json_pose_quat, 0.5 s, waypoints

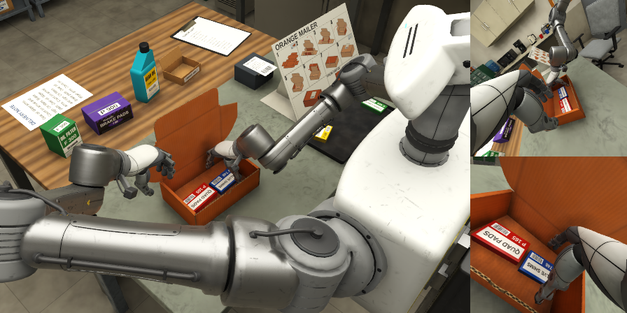R 596 -141 48, 0 0 -100, 100 -1 0, 104, tips 9 -9 133, 26 111 135, 7 111 136, -11 43 72. L 564 122 267, 2 -17 -98, -10 98 -17, 44, tips 14 -21 134, 25 -81 135, 6 -81 135, -11 -81 131. Base. Camera -33 510 1087, 46 -51 -73, -75 -66 -1
{"right": {"position": [0.596, -0.141, 0.048], "rotation": [0.001, 0.710, 0.704, 0.001], "gripper": 0.104, "thumb": [0.009, -0.009, 0.133], "index": [0.026, 0.111, 0.135], "middle": [0.007, 0.111, 0.136], "ring": [-0.011, 0.043, 0.072]}, "left": {"position": [0.564, 0.122, 0.267], "rotation": [0.004, -0.050, 0.995, -0.087], "gripper": 0.044, "thumb": [0.014, -0.021, 0.134], "index": [0.025, -0.081, 0.135], "middle": [0.006, -0.081, 0.135], "ring": [-0.011, -0.081, 0.131]}, "base": [0.000, 0.000, 0.000]}

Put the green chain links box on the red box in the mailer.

{"right": {"position": [0.581, -0.194, 0.136], "rotation": [0.000, 0.710, 0.704, -0.001], "index": [0.026, 0.111, 0.136]}, "left": {"gripper": 0.045, "ring": [-0.011, -0.082, 0.132]}}
